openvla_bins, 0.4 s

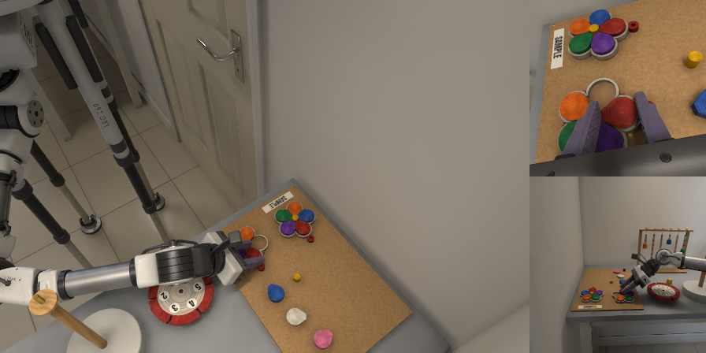R -29 177 915, 62 4 78, 58 64 -50, 41. Base. Camera 867, -2 -59 -81

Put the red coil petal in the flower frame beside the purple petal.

128 128 128 129 127 129 129 128 128 128
